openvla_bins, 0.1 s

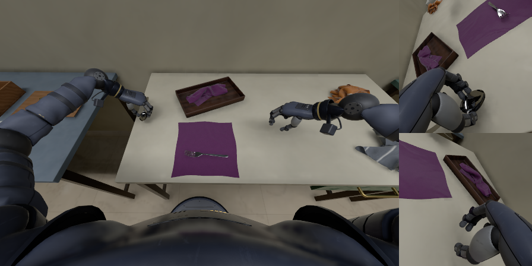R 326 -33 553, -6 49 87, -71 -63 31, 30, tips 15 24 124, 24 69 125, 6 69 125, -10 40 66, -21 39 60. L -276 -93 657, 0 54 84, -99 9 -6, 33, tips 15 -21 124, 24 -70 126, 6 -67 126, -10 -43 56, -22 -42 51. Base. Head 0 57. Camera 1401, 0 -54 -84

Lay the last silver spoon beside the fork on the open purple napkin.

128 128 128 128 128 128 79 128 128 128 128 128 128 128 128 128 128 128 128 128 128 128 135 136 121 128 119 115 49 128 128 128 128 128 128 128 128 128 128 128 128 128 128 128 128 128 128 128 128
